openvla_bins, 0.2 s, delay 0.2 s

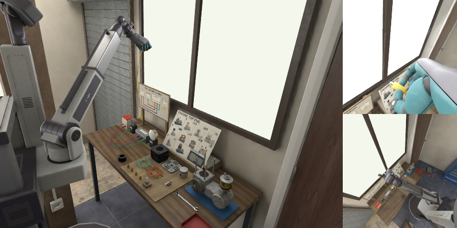R -171 -416 1438, 16 63 76, 91 19 -36, 0, tips 18 36 103, 19 60 104, 7 32 70, -8 28 64, -17 31 57. Base. Camera 1729, 4 -91 -40

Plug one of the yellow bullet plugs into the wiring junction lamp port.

128 128 128 128 128 128 2 128 128 128 128 128 128 128 128 128 128 128 128 128 128 128 128 128 128
